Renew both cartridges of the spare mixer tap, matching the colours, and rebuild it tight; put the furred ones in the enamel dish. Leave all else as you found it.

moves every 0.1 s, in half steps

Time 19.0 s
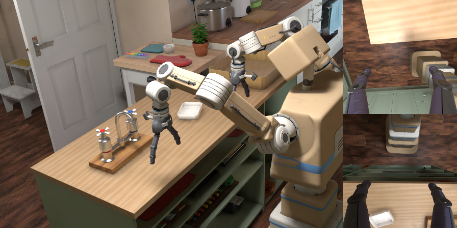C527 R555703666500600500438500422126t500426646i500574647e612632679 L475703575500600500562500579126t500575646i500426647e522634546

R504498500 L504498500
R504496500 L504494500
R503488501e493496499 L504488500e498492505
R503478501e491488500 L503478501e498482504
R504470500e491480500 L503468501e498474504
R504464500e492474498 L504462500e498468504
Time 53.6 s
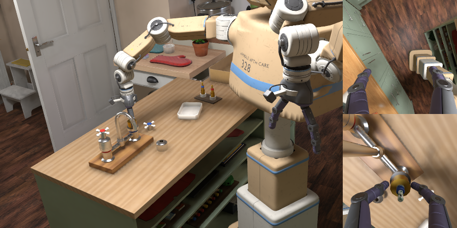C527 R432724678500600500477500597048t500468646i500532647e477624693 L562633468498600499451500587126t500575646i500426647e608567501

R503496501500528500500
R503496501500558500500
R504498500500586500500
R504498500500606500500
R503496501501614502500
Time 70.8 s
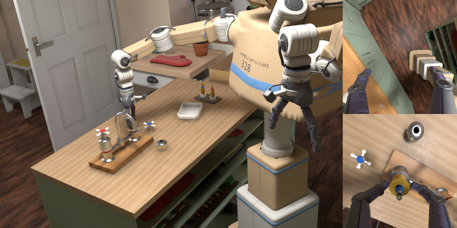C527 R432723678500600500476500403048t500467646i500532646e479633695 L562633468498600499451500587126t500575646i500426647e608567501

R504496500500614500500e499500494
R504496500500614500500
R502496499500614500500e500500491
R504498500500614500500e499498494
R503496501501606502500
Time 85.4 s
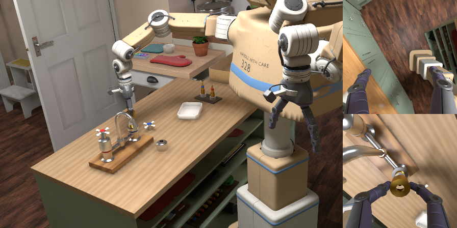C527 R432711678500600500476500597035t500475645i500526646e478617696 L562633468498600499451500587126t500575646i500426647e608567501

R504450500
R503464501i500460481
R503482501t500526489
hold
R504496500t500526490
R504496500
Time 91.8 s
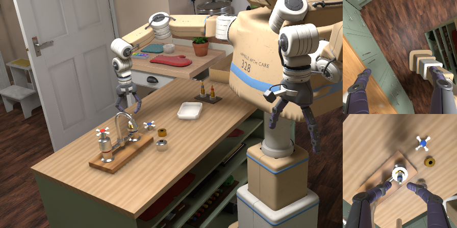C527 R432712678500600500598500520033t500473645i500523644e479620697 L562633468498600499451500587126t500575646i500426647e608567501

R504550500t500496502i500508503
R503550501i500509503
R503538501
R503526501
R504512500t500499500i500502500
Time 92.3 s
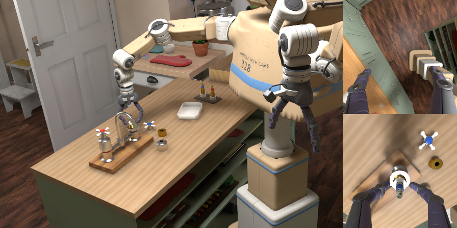C527 R432723678500600500598500520043t500470646i500530647e478626695 L562633468498600499451500587126t500575646i500426647e608567501

hold
hold
R503496501
Rt500506500i500495500
hold
Rt500506500i500495500
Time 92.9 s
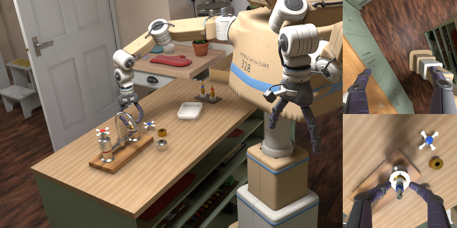C527 R432723678500600500598500520037t500474646i500527647e478626695 L562633468498600499451500587126t500575646i500426647e608567501

Rt500506500i500495500
Rt500506500i500495500
Rt500506500i500495500
Rt500502500i500499500
Rt500505498i500493498
Rt500509496i500487495
Rt500513495i500483494
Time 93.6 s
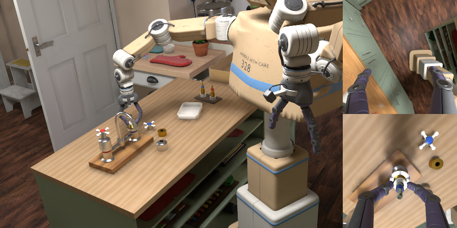C527 R432723678500600500598500520026t500479646i500522647e478626695 L562633468498600499451500587126t500575646i500426647e608567501

hold
R503488501
R503478501
R504470500
R504464500
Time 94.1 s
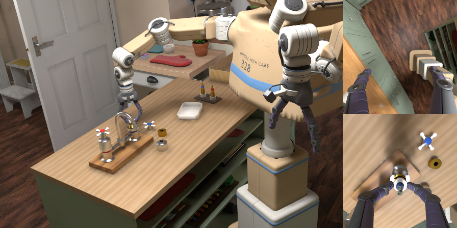C527 R432720678500600500598500520025t500479646i500522646e478625696 L562633468498600499451500587126t500575646i500426647e608567501

R504452500
R503442501
R503446501
R504462500t500510497i500486496
R503478498t500507498i500491498
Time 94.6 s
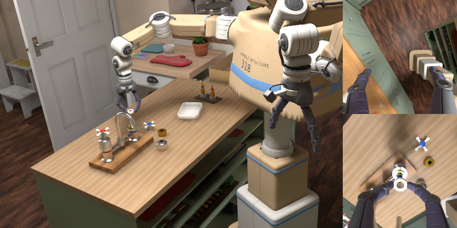C527 R432708678499600500598501520025t500480646i500522646e479619698 L562633468498600499451500587126t500575646i500426647e608567501

Rt500505498i500493498
hold
hold
B499500499
B492497490
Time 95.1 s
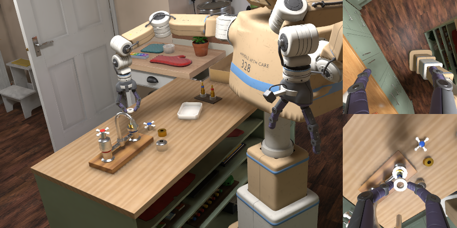C527 R432707678500600500598500520027t500479646i500522647e479618698 L561633468498600499451500587126t500575646i500426647e608567501

B479492474
B465487457
R510496513 B454483445
B448481437
B448482437
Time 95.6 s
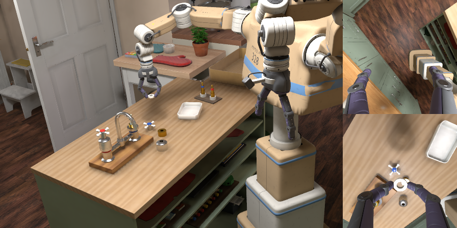C527 R459707718499600500600500504027t500479646i500522647e509618731 L553633490498600499466500594126t500575646i500426647e605566514

B453483442
B463486454
B476491470
hold
hold
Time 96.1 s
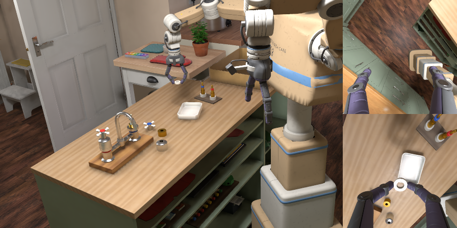C527 R487707747499600500599501490027t500479646i500522647e537618752 L548633508498600499479500598126t500575646i500426647e600567525

hold
hold
hold
hold
hold
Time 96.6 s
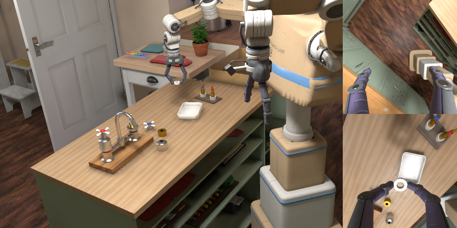C527 R487707747500600500600500490027t500479646i500522647e537618752 L547633508498600499479500598126t500575646i500426647e601567525

hold
hold
hold
R512500509
R522504522
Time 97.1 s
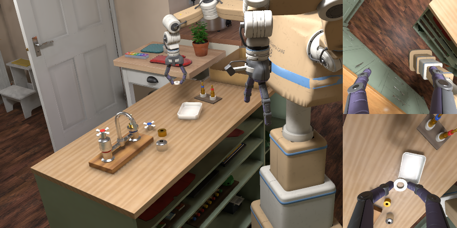C527 R487707747500600500600500490027t500479646i500522647e537618753 L547633508498600499479500598126t500575646i500426647e601567525

R535514542500498500500
R549522558500496500500
R558526570500496500500
R562528577500496500500
R562528577500496500500
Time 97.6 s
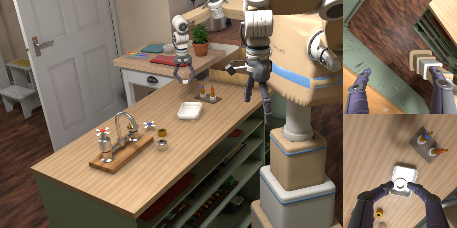C527 R499714763500600500600500493027t500479646i500522647e548621763 L547633508498600499479500598126t500575646i500426647e601567525

R562528577500496500500
R564528576500496500500
R564528576500496500500
R558524570501496502500
R553522564501496502500
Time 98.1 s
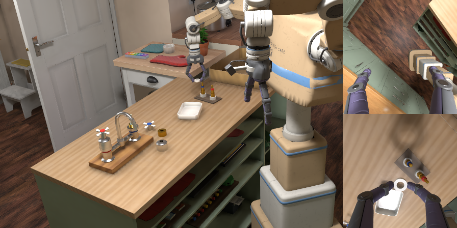C527 R514722784500600500600500497027t500479646i500522647e560625771 L547633508498600499479500598126t500575646i500426647e601567525

R541516548
R526508529500498500500
R511500512
R504498502
hold
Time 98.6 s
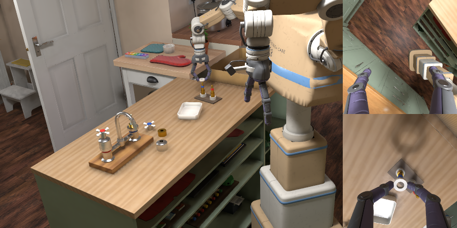C527 R520725791500600500600500498027t500479646i500522647e563626772 L547633508498600499479500598126t500575646i500426647e601567525

R503496498
hold
hold
hold
Rt500505499i500491497
hold
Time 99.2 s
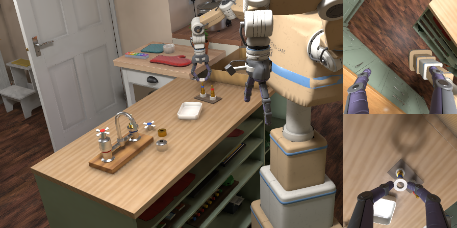C527 R520725791500600500600500498026t500479646i500522647e563626772 L547633508498600499479500598126t500575646i500426647e601567525

hold
R502508496
R504520495
R505528497
R503532498
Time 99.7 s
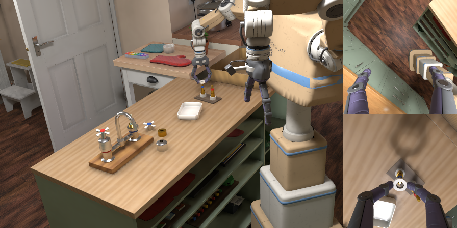C527 R520729791500600500600500498027t500479646i500522646e561627771 L547633508498600499479500598126t500575646i500426647e601567525

R503530498
R503524498
R502522499
R503522501
R503522498
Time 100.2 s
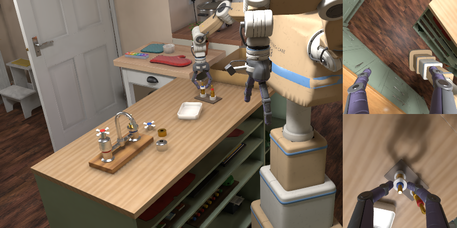C527 R520737791500600500600500498027t500479646i500522646e558631769 L547633508498600499479500598126t500575646i500426647e601567525

R503520498
hold
R502500499
Rt500507498i500491498
Rt500509497i500489497
Rt500507498i500491498
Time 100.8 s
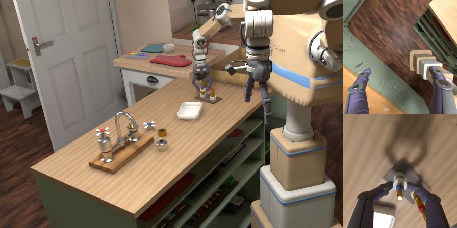C527 R520740791500600500600500498026t500479646i500522646e557633768 L547633508498600499479500598126t500575646i500426647e601567525

Rt500502499i500497499
Rt500498500i500501500
Rt500496500i500503500
Rt500494500i500505500
Rt500496500i500504500
Rt500497500i500502500
hold
R503494498
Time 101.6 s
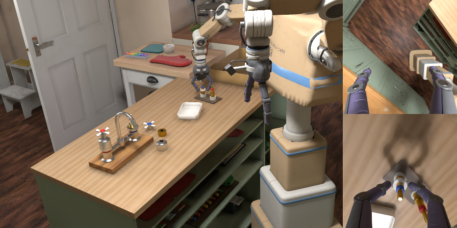C527 R520740791500600500600500498038t500472646i500527646e557633768 L547633508498600499479500598126t500575646i500426647e601567525

R502484499
R502468499
R501446497i500501500
R502430495500502500500
R496432489500514500500
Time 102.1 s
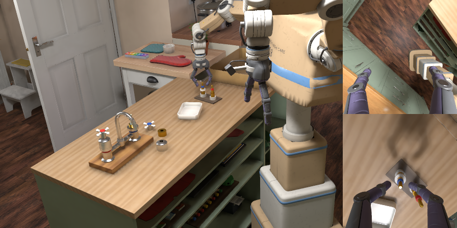C527 R520730791500600500600500498039t500472646i500527646e561628771 L547633508498600499479500598126t500575646i500426647e601567525

R487440477500528500500
R475454459499538498500
R460466442499544498500
R450468427499550498500
R444466421500554500500
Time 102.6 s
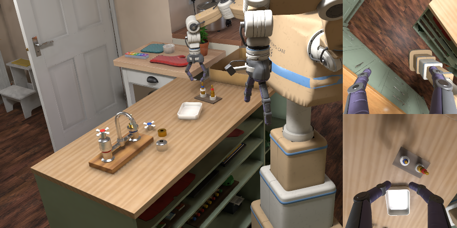C527 R512719779500600500593500463039t500472646i500528646e559624770 L547633508498600499479500598126t500575646i500426647e601567525

R445464419500556500500
R445464419500556500500
R445464419500556500500
R445466419500554500500e439484457
R448468424499550498500e438476448
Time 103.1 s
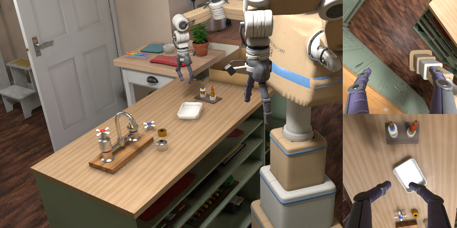C527 R496711758500600500563500423039t500472646i500528646e546622762 L547633508498600499479500598126t500575646i500426647e601567525

R454470434500546500500e446476450
R468476451500536500500e460484463
R481484467498524501500e475490473
R494492485e487496485
hold
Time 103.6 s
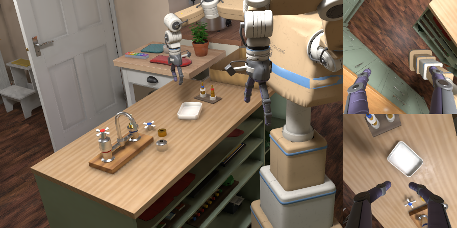C527 R488706747500600500540500408039t500472646i500528646e538618754 L547633508498600499479500598126t500575646i500426647e601567525

R503498501500500500500
hold
hold
B504502506
B512505515
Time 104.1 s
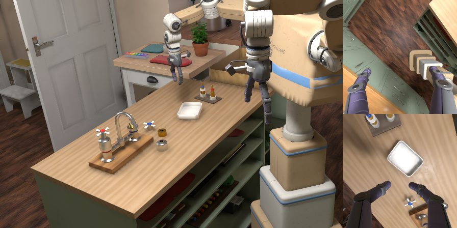C527 R487706746500600500541500409039t500472646i500528646e537618752 L548633507498600499478500598126t500575646i500426647e601567525

B521508526
B528511536
B534513544
B537515548
B538515549
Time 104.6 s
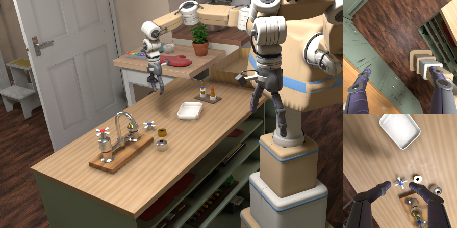C527 R460706718500600500553500415039t500472646i500528646e509618731 L552634490498600499465500594126t500575646i500426647e603567515

B538516549
B536514545
B530512539
B524510531
B516507521
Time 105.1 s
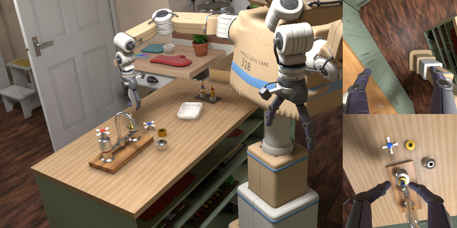C527 R435706683500600500565500424039t500472646i500528646e481618704 L561634471498600499451500587126t500575646i500426647e608567504

hold
hold
hold
hold
hold
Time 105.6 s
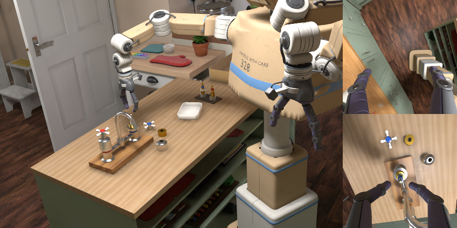C527 R433706680500600500566500425039t500472646i500528646e478618701 L563633470498600499450500587126t500575646i500426647e609567503

hold
hold
hold
hold
hold
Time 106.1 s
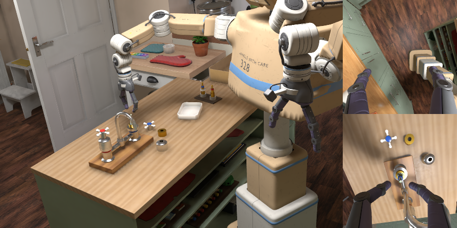C527 R433706679500600500566500425039t500472646i500528646e478618701 L562633470498600499450500587126t500575646i500426647e608567503

hold
hold
hold
hold
R502510496t500503500i500496500
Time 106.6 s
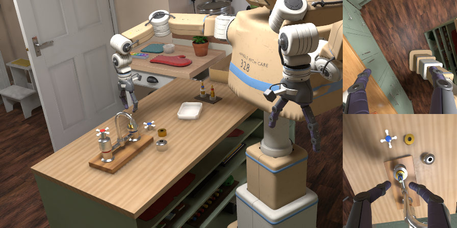C527 R433706679500600500566500425039t500472646i500528646e478618701 L562633470498600499450500587126t500575646i500426647e608567503

R501526493t500504499i500495499
R501540493t500503500i500497500
R502550496t500504499i500496499
R503546501t500499500i500501500
R503534501t500499501i500500501
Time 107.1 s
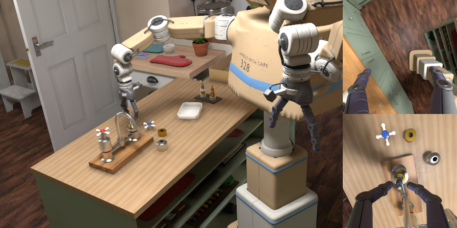C527 R432717678501600500566500425030t500477645i500523646e477624698 L562633470498600499450500587126t500575646i500426647e608567503

R503516501t500499501i500501501
hold
hold
hold
Rt500506500i500495500
hold
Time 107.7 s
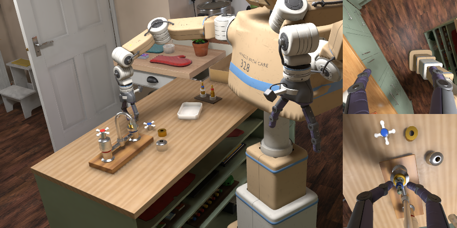C527 R432720678500600500566500425027t500479646i500522647e477625697 L562633470498600499450500587126t500575646i500426647e608567503

Rt500506500i500495500
Rt500506500i500495500
Rt500506500i500495500
Rt500506500i500495500
Rt500500499i500495500
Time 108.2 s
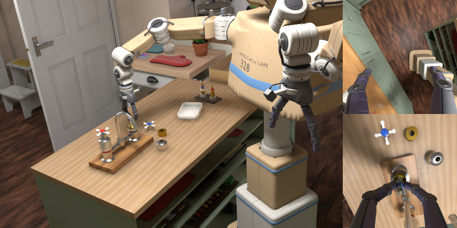C527 R432720678500600500566500425013t500485647i500515647e477625697 L562633470498600499450500587126t500575646i500426647e608567503

Ri500495500
Rt500514494i500483493
Rt500527487i500468481
Rt500535479i500457468
hold
R504490500t500533480
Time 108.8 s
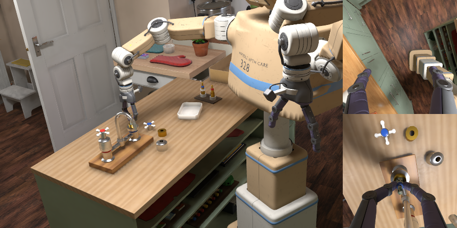C527 R432720678500600500566500425009t500488646i500513646e477625697 L562633470498600499450500587126t500575646i500426647e608567503

R504480500
R504470500
R503460498
R503456498
R505450497
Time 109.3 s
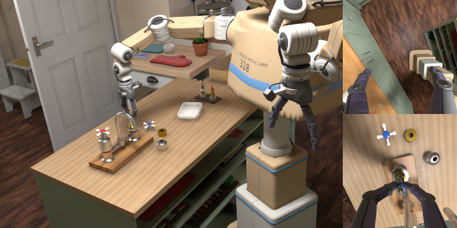C527 R432714678500600500566500425008t500488646i500513646e478622699 L562633470498600499450500587126t500575646i500426647e608567503

R505450497
R504454500
R504468500
R504492500
hold
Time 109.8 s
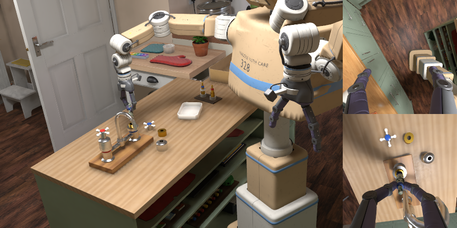C527 R432706678500600500566500425008t500488645i500513646e478618700 L562633470498600499450500587126t500575646i500426647e608567503

hold
hold
hold
R511498507503478505500t500530483i500459471
R518500515507456512500t500526487i500464477
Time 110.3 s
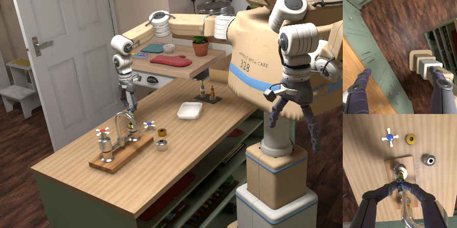C527 R433707679498600501574503433009t500488646i500513646e479618701 L562633470498600499450500587126t500575646i500426647e608567503

R523502521512442516500t500523488i500468480
R525504520514434517500t500521490i500470483
R527508519518428515500t500520491i500472485e521494534
R524510518520428514500t500518492i500474486
R521512516523430512500i500475486
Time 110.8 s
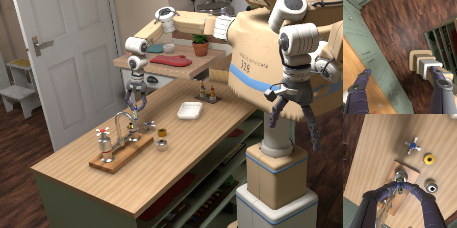C527 R439710685480597509597521490009t500487646i500513646e485618713 L562633470498600499450500587126t500575646i500426647e608567503

R520514514526428513500t500517492i500476487
R519518512529432511500t500517493
R518520511531430510500t500516493i500476488
R514522508533432509500
R511524507536434507500i500477488e498522497
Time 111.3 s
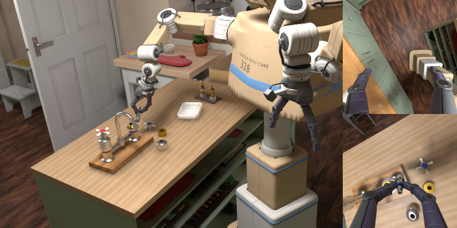C527 R442716688462591518580523556010t500487646i500514646e487621716 L562633470498600499450500587126t500575646i500426647e608567503

R510528506539436508500e495528491
R509530504541436507500e491526489
R507528501537444504500e493528483
R504522500531456503500e492524482
R504512500520474503500e493516492
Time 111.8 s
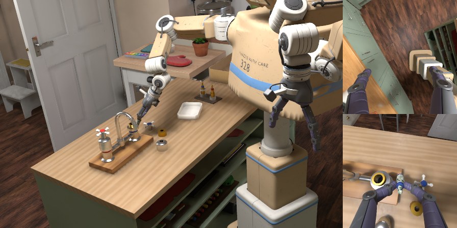C527 R442723689448582524543501590010t500487646i500514646e486628714 L562633470498600499450500587126t500575646i500426647e608567503

Re497506495
hold
hold
B499500499
R503498501500500500500 B492497490
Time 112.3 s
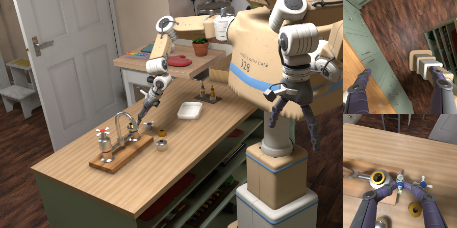C527 R443723689448582524542500591010t500487646i500514646e486628714 L562633470498600499450500587126t500575646i500426647e608567503

B480493474
B466489457
B455487445
R505496509 B449485437
B449485436
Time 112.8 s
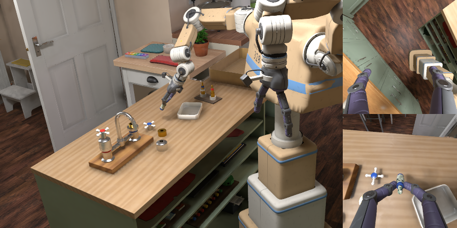C527 R476723730453582533558500582010t500487646i500514646e518628743 L553633493498600499467500594126t500575646i500426647e605567514

B453486441
B462488451
B474492467
B488496485
hold
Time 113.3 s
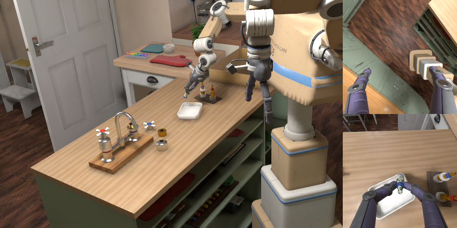C527 R502723753457582539567500574010t500487646i500514646e549628763 L548633508498600499479500598126t500575646i500426647e600567525

hold
hold
hold
hold
hold
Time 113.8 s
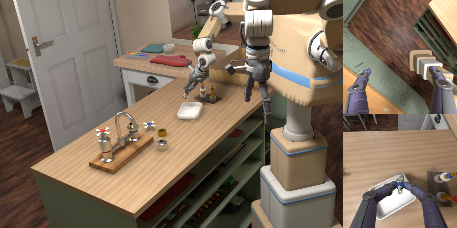C527 R501723753457582539567500574010t500487646i500514646e550628763 L547633508498600499479500598126t500575646i500426647e601567525

hold
hold
hold
hold
hold
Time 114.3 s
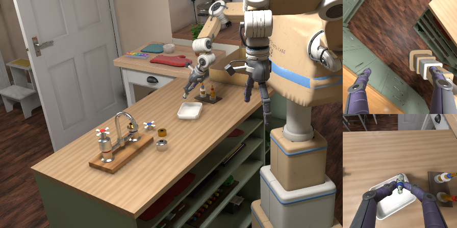C527 R501723753457582539567500574010t500487646i500514646e549628763 L547633508498600499479500598126t500575646i500426647e601567525

hold
hold
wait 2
R502510499t500514494i500478489
R503526498t500513495i500480490
R503540498t500512495i500481491
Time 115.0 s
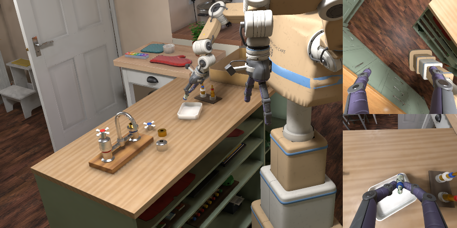C527 R501726753457582539567500574010t500487646i500514646e548630762 L547633508498600499479500598126t500575646i500426647e601567525

R502544499i500482491
R502544499t500511496i500483492
R503538498e495526491
R509534495e499526494
R511532491i500484493
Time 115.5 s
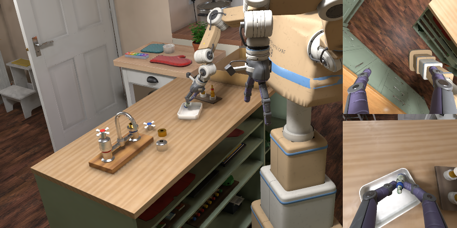C527 R501738752457582539567500574010t500487647i500514646e547636760 L547633508498600499479500598126t500575646i500426647e601567525

R515530487
R517530486
R513528490
R509524495
R505514497
